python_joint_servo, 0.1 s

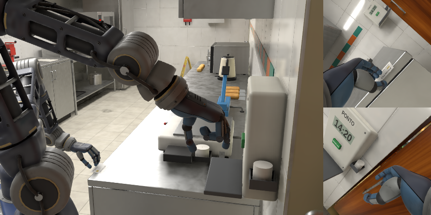R joints 22 -23 -22 131 10 26 -14, 461 -360 384, 20 3 -98, 79 -60 14, 31, tips 13 10 104, 13 69 106, 5 37 62, -8 34 55. L joints 76 62 11 101 -127 -68 21, 494 426 14, 34 -35 -87, -61 62 -49, 18, tips 13 -24 105, 17 -55 106, 4 -54 105, -10 -55 102. Torso joints 641. Camera 86 -808 625, 50 82 -28, 85 -52 -1
right.servo_j([0.387, -0.395, -0.388, 2.293, 0.174, 0.455, -0.242])
right.gripper.move(0.031)
right.move_thumb(0.013, 0.010, 0.104)
right.move_index(0.013, 0.069, 0.106)
right.move_middle(0.005, 0.037, 0.062)
right.move_ring(-0.008, 0.034, 0.055)
left.servo_j([1.334, 1.088, 0.186, 1.765, -2.208, -1.180, 0.369])
left.gripper.move(0.018)
left.move_thumb(0.013, -0.024, 0.105)
left.move_index(0.017, -0.055, 0.106)
left.move_middle(0.004, -0.054, 0.105)
left.move_ring(-0.010, -0.055, 0.102)
torso.move(0.641)

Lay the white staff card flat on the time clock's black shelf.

right.servo_j([0.389, -0.396, -0.386, 2.291, 0.173, 0.457, -0.240])
left.servo_j([1.391, 1.187, 0.222, 1.689, -2.218, -1.306, 0.353])
left.move_thumb(0.012, -0.024, 0.104)
torso.move(0.640)
